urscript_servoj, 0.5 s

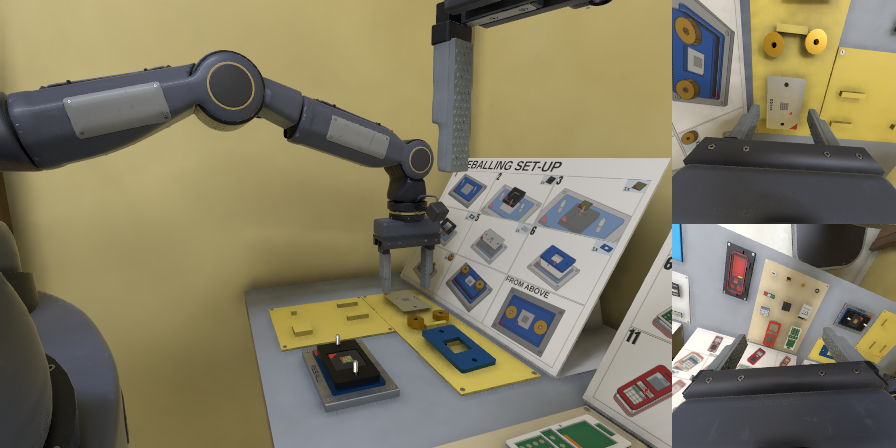R joints 8 -4 -2 110 -21 71 -4, 335 -335 1078, 0 0 -100, 0 100 0, 110. L joints -21 83 -16 32 -3 72 84, 657 8 844, 0 0 -100, -91 41 0, 68. Torso joints 534. Base. Camera 125 -402 1078, 65 74 -18, 75 -67 -2
servoj([0.1421, -0.0640, -0.0377, 1.9212, -0.3667, 1.2404, -0.0667]) # right
rq_move(0) # right
servoj([-0.3592, 1.4454, -0.2805, 0.5549, -0.0583, 1.2525, 1.4728]) # left
rq_move(96) # left
set_torso([0.534])
set_base([0.000, 0.000, 0.0000])

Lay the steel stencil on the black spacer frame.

servoj([0.1420, -0.0632, -0.0377, 1.9205, -0.3667, 1.2406, -0.0665]) # right
servoj([-0.3534, 1.4609, -0.2810, 0.5590, -0.0585, 1.2301, 1.4731]) # left
rq_move(95) # left
